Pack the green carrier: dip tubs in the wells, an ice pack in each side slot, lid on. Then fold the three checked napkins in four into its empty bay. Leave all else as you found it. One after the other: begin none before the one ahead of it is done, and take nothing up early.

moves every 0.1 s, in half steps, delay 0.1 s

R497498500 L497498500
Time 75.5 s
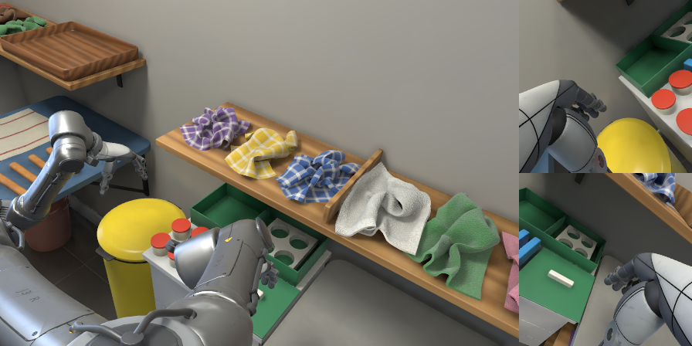C537 R504671376500600500568500574104t509490633i525612635m507613635r489613631e483577282 L419680469500600500432500426104t509510633i525388635m506387635r489387631e348696439

R496498501
R490500503504504505500
R479502509509510514500
R466504518515516524500
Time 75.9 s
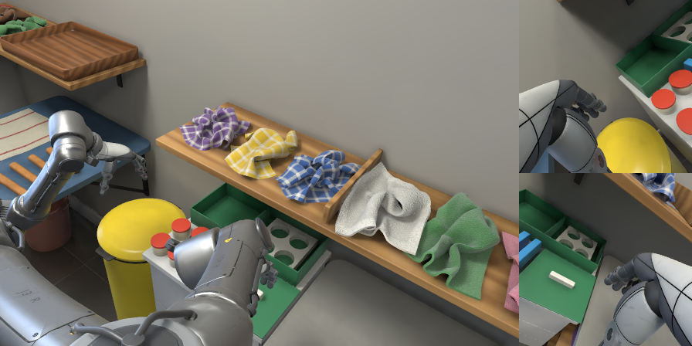C537 R502672377495600503570501571104t509490633i525612635m507613635r489613631e483578281 L419680469500600500432500426104t509510633i525388635m506387635r489387631e348696439

R453504525519524533500
R444504530524530542500e507520499
R436500539530536553500e508520504
R430494547531544563500e511528504
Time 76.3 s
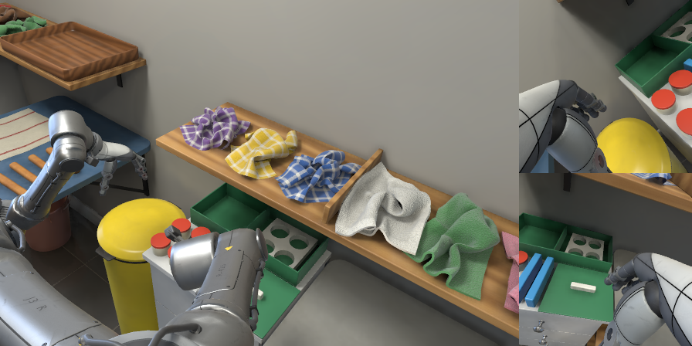C537 R490672384469592524582513556104t509490633i525612635m507613635r489613631e485582281 L419680469500600500432500426104t509510633i525388635m506387635r489387631e348696439

R425486554531550573500e513536503
R427478560531556583500e514538501
R431472561531562591500e515540506
R440466562527566599500e517540514
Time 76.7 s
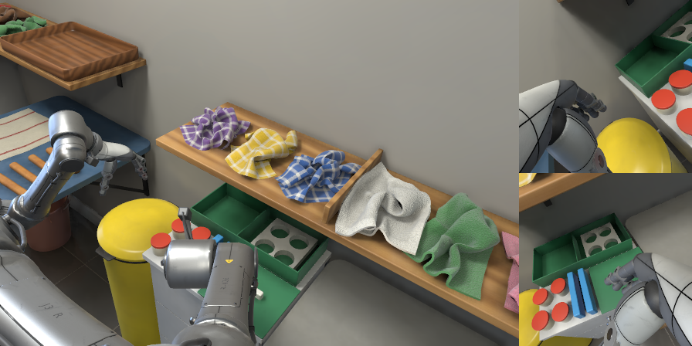C537 R472666400441548565576559526104t509490633i525612635m507613635r489613631e488590282 L419680469500600500432500426104t509510633i525388635m506387635r489387631e348696439

R449462565522568609500e520544515
R461464563516570614500e522546524
R471470560509572619500e523548528
R480478555503572624500e523546531
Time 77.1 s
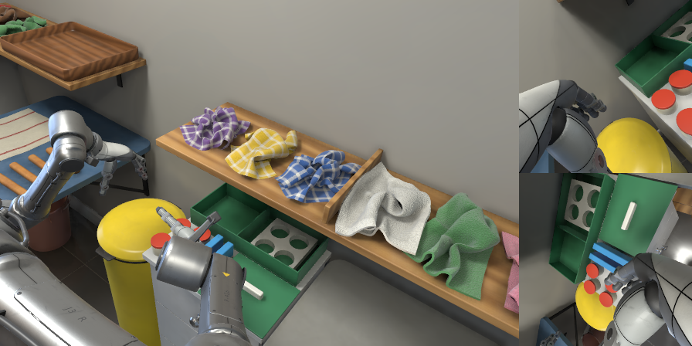C537 R467657414467496594513599509104t509490633i525612635m507613635r489613631e492599287 L419680469500600500432500426104t509510633i525388635m506387635r489387631e348696439

R489490550497570626500e525544537
R494504543492570626500
R495520538484568626500
R491534530480566625500e524532548
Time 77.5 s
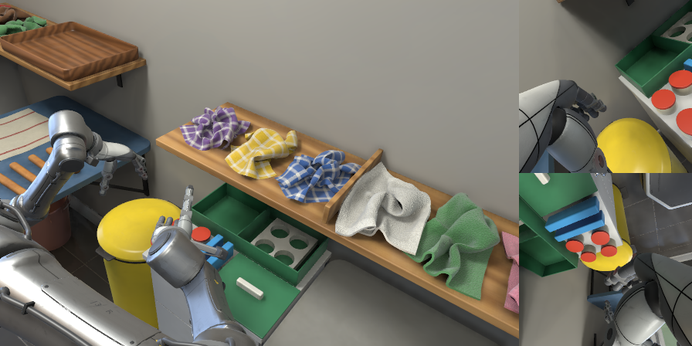C537 R469658423517495598440579514104t509490633i525612635m507613635r489613631e497607295 L419680469500600500432500426104t509510633i525388635m506387635r489387631e348695438

R488546523475564618500e523526551
R484552518473562612500e522522552
R480558511470560605500e521516548
R476560502468560596500e518514550
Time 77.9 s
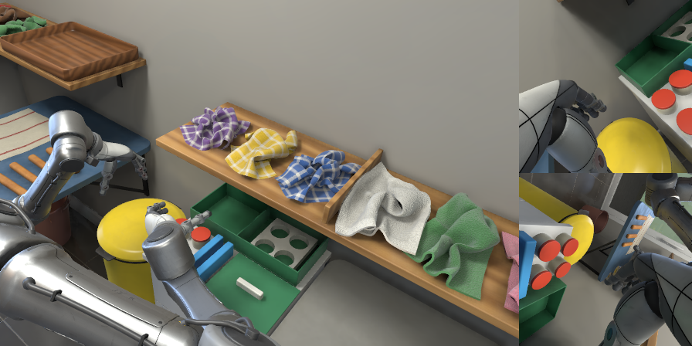C537 R467671426545542579411517542104t509490633i525612635m507613635r489613631e502611306 L419680469500600500432500426104t509510633i525388635m506387635r489387631e348696439

R473560496467558586500e516510549
R475556492470554577500e514504545
R476552489469550567500e514498543
R477548485472548557500e511498542
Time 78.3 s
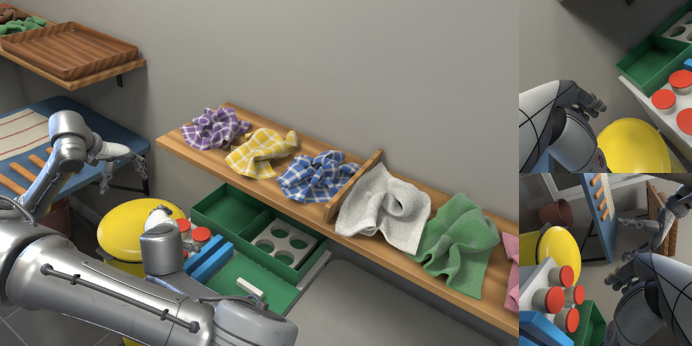C537 R462686423535581547436484575104t509490633i525612635m507613635r489613631e505613315 L419680469500600500432500426104t509510633i525388635m506387635r489387631e348696439

R479542484474542547500e510494538
R483534486476536537500e508496532
R486526486480530529500e506496526
R490520488484524521500e504498520
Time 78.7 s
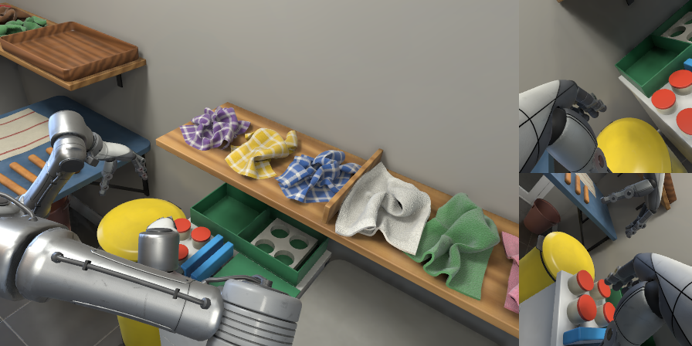C537 R458694419518595524464484592104t509490633i525612635m507613635r489613631e507612322 L419680469500600500432500426104t509510633i525388635m506387635r489387631e348696439

R492512491489518514500e503496516
R493506495495510507500e503496510
Re501500504
R497500500500500500500
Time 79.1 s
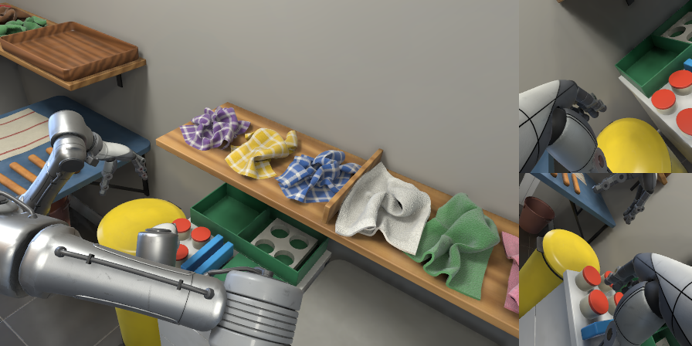C537 R457697418513597518473486595104t509490633i525612635m507613635r489613631e507612324 L419680469500600500432500426104t509510633i525388635m506387635r489387631e348696439

R497498500
hold
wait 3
R494496499
hold
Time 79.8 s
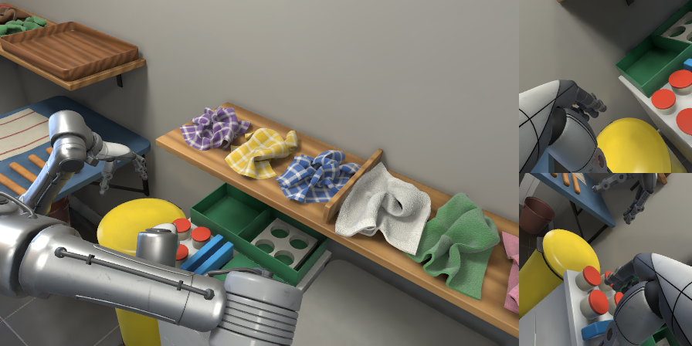C537 R457696417513598518473486595104t509490633i525612635m507613635r489613631e507612324 L419680469500600500432500426104t509510633i525388635m506387635r489387631e348696439

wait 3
Rr499489501
Rr499455493
Ri501500500r500437468
Rr501449444
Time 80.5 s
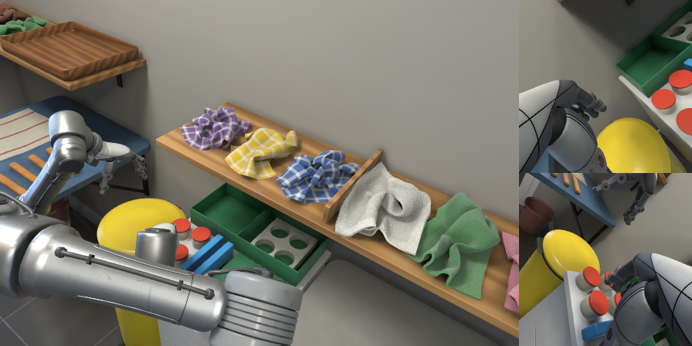C537 R457696417513598518473486595104t509490633i525612635m507613635r487579628e507612324 L419680469500600500432500426104t509510633i525388635m506387635r489387631e348696439

Rr502478451
hold
Rr500500492
Rt500502501i500499500r500500498
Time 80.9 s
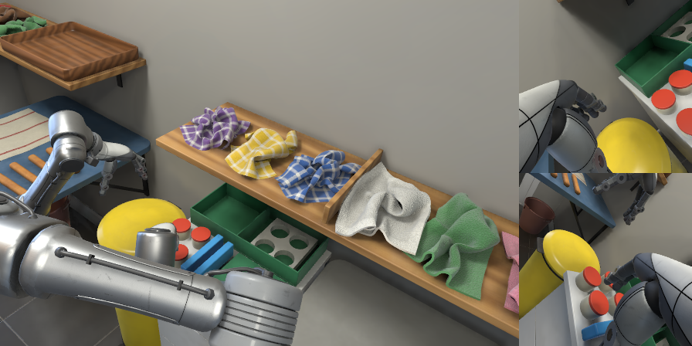C537 R457696417513598518473486595104t509490633i526612635m507613635r489543573e507612324 L419680469500600500432500426104t509510633i525388635m506387635r489387631e348696439

R497500505t501506501i500496501m500496500
R491502515t501509501i500493500m500493500
R484504534500502500500t502510500i500491500m500490500
R477508555500504500500i500490500m500490500
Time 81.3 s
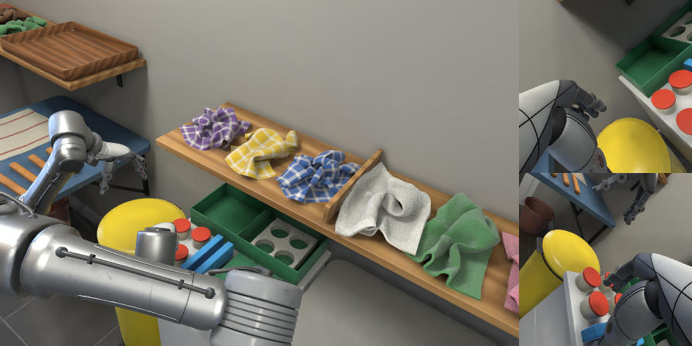C537 R456697420513598518473486595094t510497634i526605636m506607635r489543572e508614328 L419680469500600500432500426104t509510633i525388635m506387635r489387631e348696439

R474512566500506500500i500495500m500489500
R472512570500506500500t500502499i500495500m500495500e498528589
R470510568500506500500t500503500i500496500m500496500
R470510568502506499500t500502500i500501500m500499500
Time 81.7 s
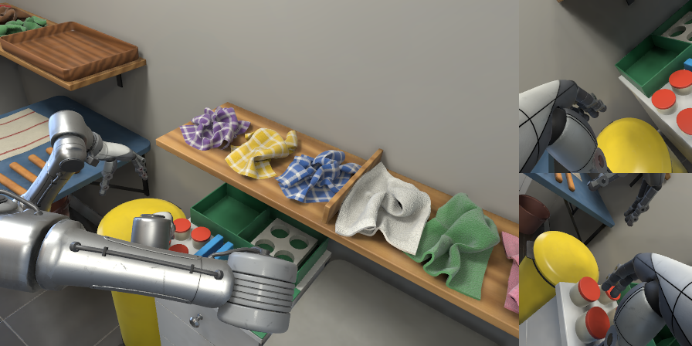C537 R451700434513598517477486596077t511503634i526597636m506596635r489543572e508620346 L419680469500600500432500426104t509510633i525388635m506387635r489387631e348696439

R472510564502506499500t500512500i500496500m500494499r500500498
R474508557t500501500i500498500m500499500r501500500
R480506542502502499500t500502500i500499500m500499500e489512550
R486504527502502499500t500497500i500501500m500502501r500500501
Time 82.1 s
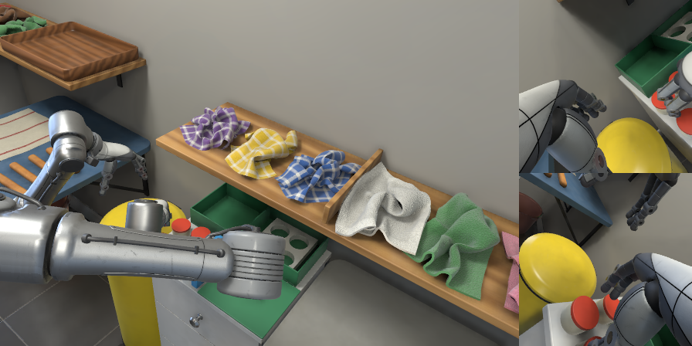C537 R446702447514598517481486597069t512508634i526594636m506593635r490543571e505625359 L419680469500600500432500426104t509510633i525388635m506387635r489387631e348696439

R493500514
hold
hold
hold
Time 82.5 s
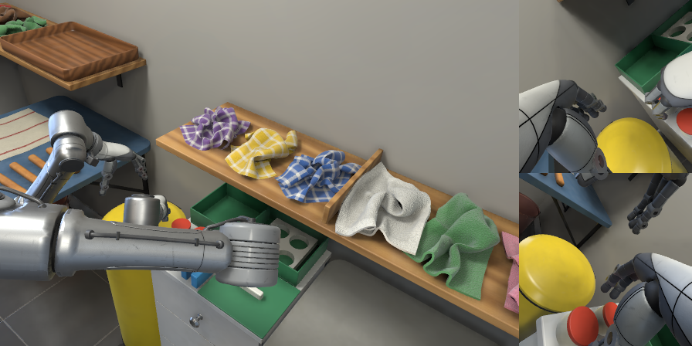C537 R445702449515597517481486597071t512508634i526595636m506594636r489543571e504625361 L419680469500600500432500426104t509510633i525388635m506387635r489387631e348696439

hold
Re497508497
Re495536475
R497500500e487568459
Re479584450
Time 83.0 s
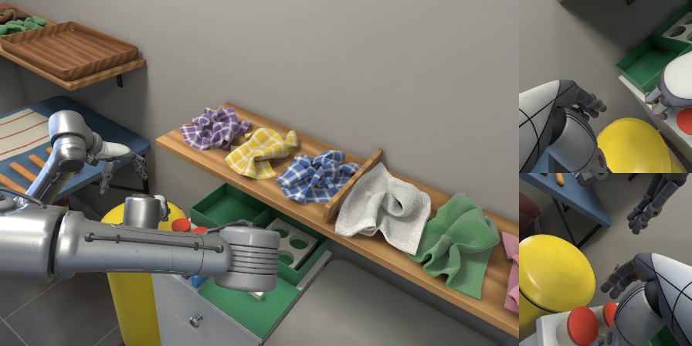C537 R445702449514598517481486597071t512508634i526595636m506594636r489543571e503633357 L419680469500600500432500426104t509510633i525388635m506387635r489387631e348696439

Re472586450
Re465588454
R497498500e457590457
Re450590461
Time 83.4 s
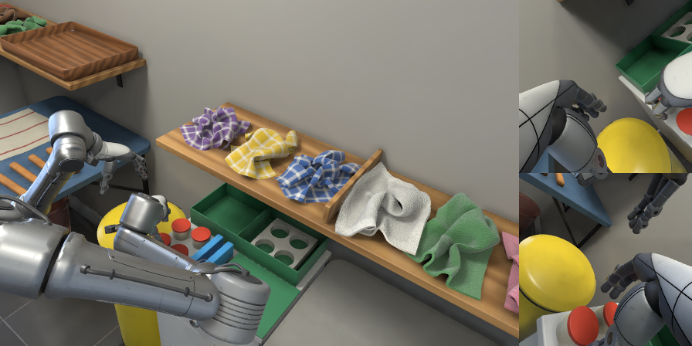C537 R445703449514598517481486597071t512508634i526595636m506594636r489543571e496651347 L419680469500600500432500426104t509510633i525388635m506387635r489387631e348696439

Re441590463
Re432592468
Re424590474
Re436570482
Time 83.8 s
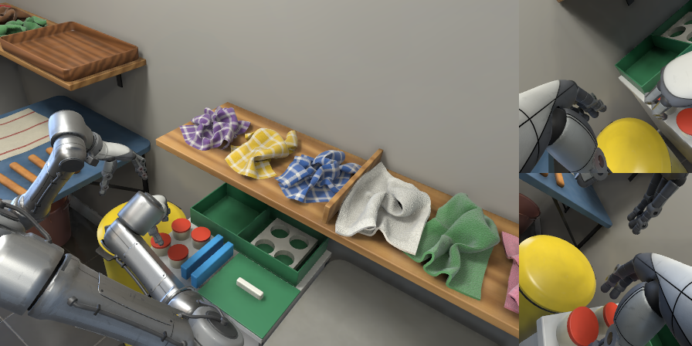C537 R445702449514598517481486597071t512508634i526595636m506594636r489543571e483669340 L419680469500600500432500426104t509510633i525388635m506387635r489387631e348696439

hold
hold
hold
hold
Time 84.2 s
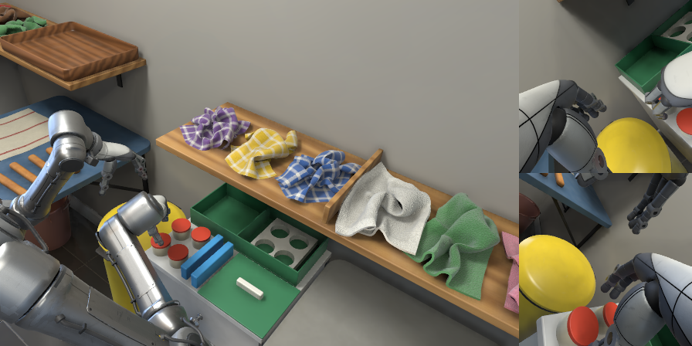C537 R445703449514597517481486597071t512508634i526595636m506594636r489543571e479674338 L419680469500600500432500426104t509510633i525388635m506387635r489387631e348696439

L497502500
Re501506504 L497506500e498506501
R499496498e504510507 L497512500e501514502
Re508514509 L499518498e501520502
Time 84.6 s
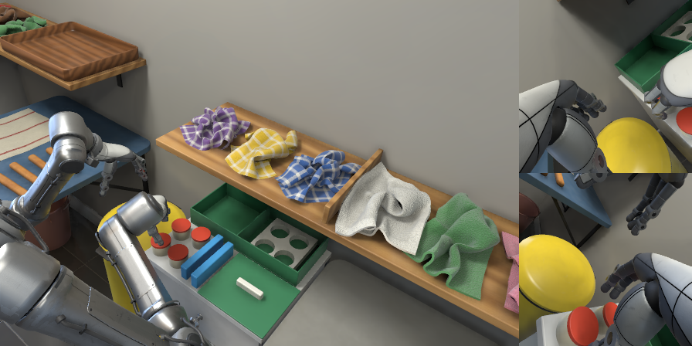C537 R445702449515597517481486597071t512508634i526595636m506594636r489543571e479675339 L419682469500600500432500426104t509510633i525388635m506387635r489387631e348697439

Re510516512 L499522498e500526500
Re511518514 L497528500e501530502
Re513520515 L497532500e501534502
Re515522519 L497536500e501538502
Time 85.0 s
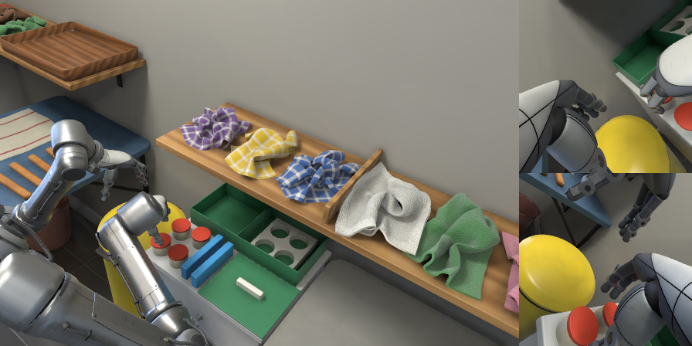C537 R445702449515597517481486597071t512508634i526595636m506594636r489543571e481679341 L419688469500600500432500426104t509510633i525388635m506387635r489387631e348703439

Re516524520 L497538500e501540502
Re516524520 L497540500e501542502
Re515524521 L499540498e501542502
Re515522521 L499542498e500542500
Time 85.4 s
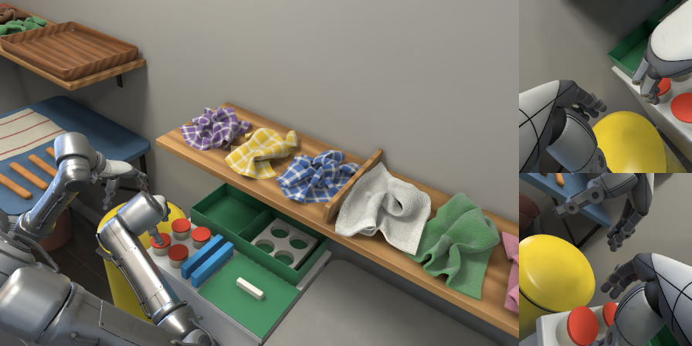C537 R445702449514597517481486597071t512508634i526595636m506594636r489543571e484684344 L419697469500600500432500426104t509510633i525388635m506387635r489387631e348712439

Re516522523 L497542500e500542500
Re516522523 L497540500e503542500
Re515520521 L497538500e503540500
Re514516520 L500532500e501534502
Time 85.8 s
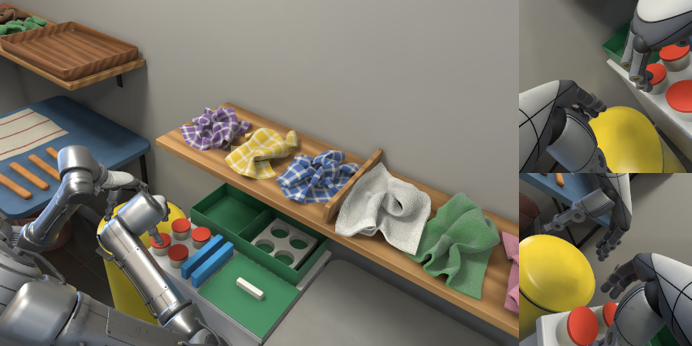C537 R445702449515597517481486597071t512508634i526595636m506594636r489543571e488689348 L419706469500600500432500426104t509510633i525388635m506387635r489387631e348721439

R497500500e511514517 L499528498e501530502
Re509512514 L499524498e500526500
Re507510512 L497520500e500522500
L497514500e498516501
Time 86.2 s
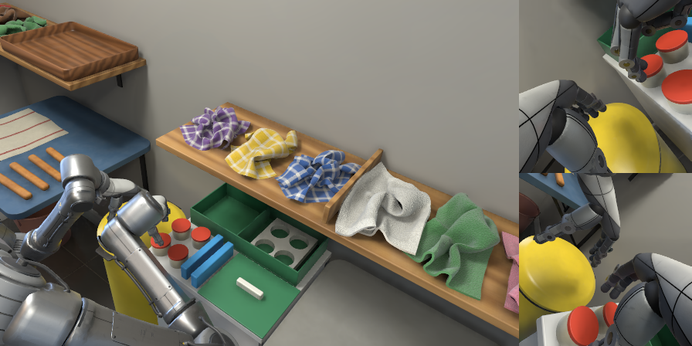C537 R445702449515597517481486597071t512508634i526595636m506594636r489543571e490692351 L419711469500600500432500426104t509510633i525388635m506387635r489387631e348727439

L497510500e498510501
hold
hold
hold
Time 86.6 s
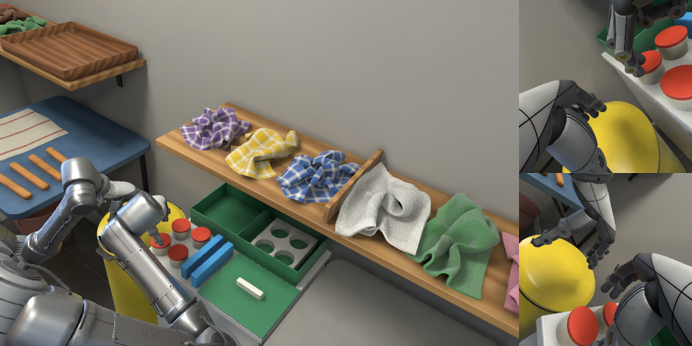C537 R445702449515597517481486597071t512508634i526595636m506594636r489543571e490692352 L419713469500600500432500426104t509510633i525388635m506387635r489387631e348728439

hold
Re494506502
Re478526505
Re464544506
Re467538507
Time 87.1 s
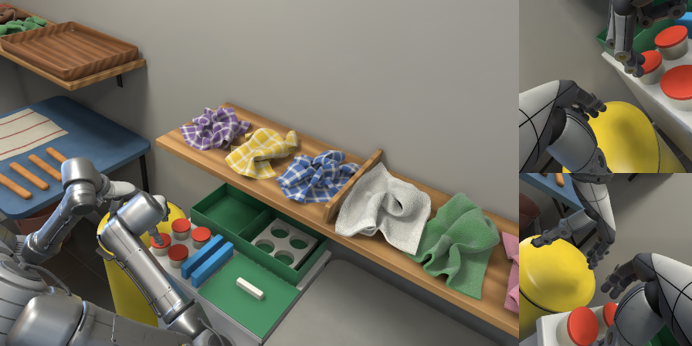C537 R445702449514598517481486597071t512508634i526595636m506594636r489543571e486697352 L419713469500600500432500426104t509510633i525388635m506387635r489387631e348728439

hold
hold
R500504500501498502500
R500510500503496503500
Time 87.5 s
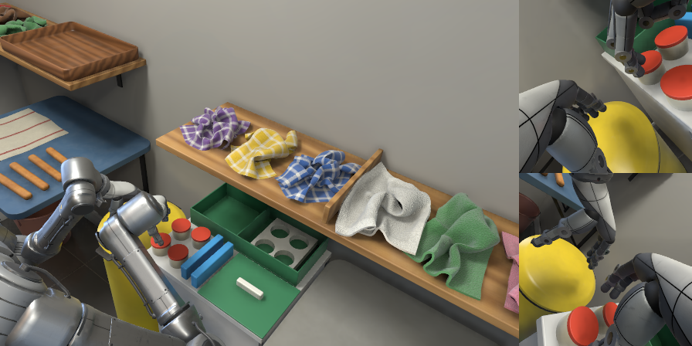C537 R445703449514598517481486597071t512508634i526595636m506594636r489543571e484700352 L419713469500600500432500426104t509510633i525388635m506387635r489387631e348728439

R500520497506492508500 L499498498
R500528497509488511500
R502532499508488509500
R502532499506492508500
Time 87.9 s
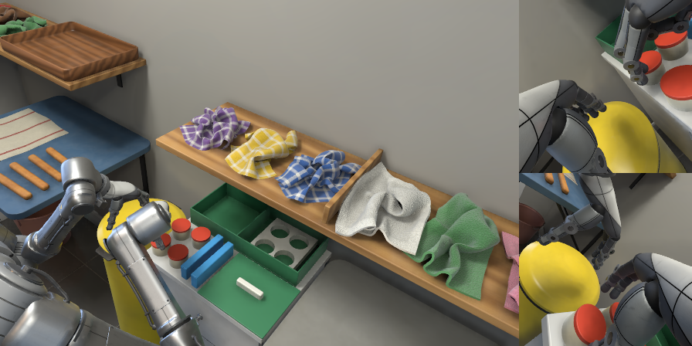C537 R445708449507597522475480595071t512508634i526595636m506594636r489543571e483702343 L419712469500600500432500426104t509510633i525388635m506387635r489387631e348728439

R500530500
R499526498
R497518500
R497510500
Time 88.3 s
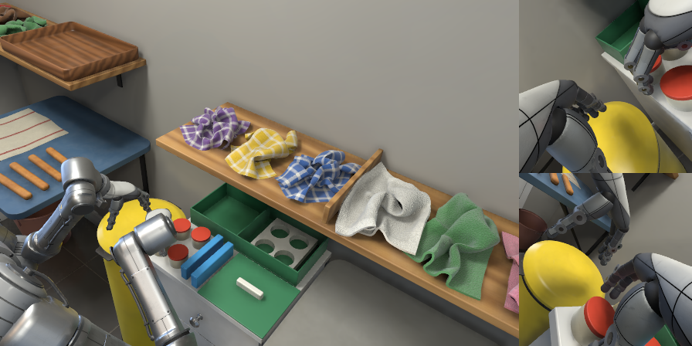C537 R445714449504597524474478594071t512508634i526595636m506594636r489543571e481704339 L419713469500600500432500426104t509510633i525388635m506387635r489387631e349728439

hold
R497500500
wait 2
Rt500501500i500499500m500498500
Rt501504500i500496500m500495500
hold
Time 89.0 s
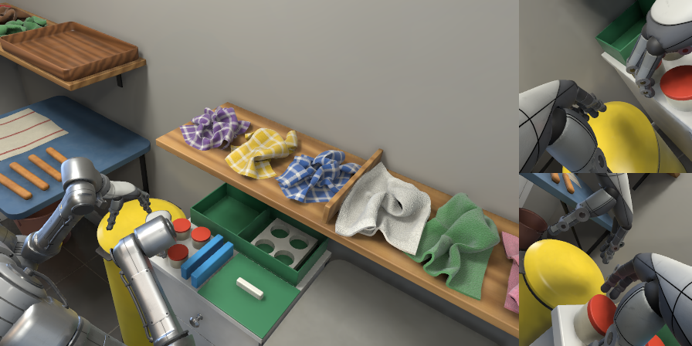C537 R445715449504597524474478594066t512510634i526592636m506591636r489543571e480705339 L419713469500600500432500426104t509510633i525388635m506387635r489387631e348728439

Rt501504500i500496500m500495500
Rt501504500i500495500m500495500
Rt501504500m500494500
Rt501504500i500495500m500494500
